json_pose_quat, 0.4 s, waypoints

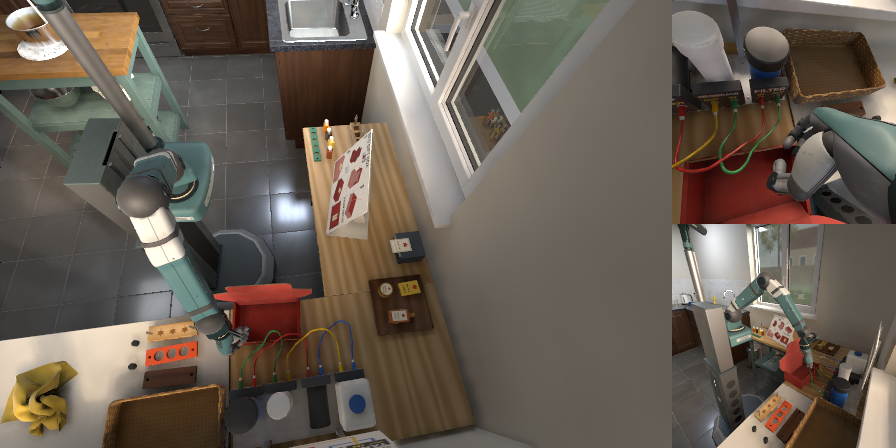R 285 -488 945, 48 29 -83, -54 -64 -54, 10, tips 17 29 106, 18 65 108, 6 43 74. Base. Camera 512 -613 2037, 8 44 -89, 100 -6 6
{"arm": {"position": [0.285, -0.488, 0.945], "rotation": [0.234, -0.888, 0.354, -0.180], "gripper": 0.010, "thumb": [0.017, 0.029, 0.106], "index": [0.018, 0.065, 0.108], "middle": [0.006, 0.043, 0.074]}, "base": [0.000, 0.000, 0.000]}

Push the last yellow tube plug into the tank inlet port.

{"arm": {"position": [0.343, -0.476, 0.905], "rotation": [0.231, -0.788, 0.520, -0.234], "gripper": 0.011, "index": [0.017, 0.066, 0.108], "middle": [0.006, 0.043, 0.075]}}
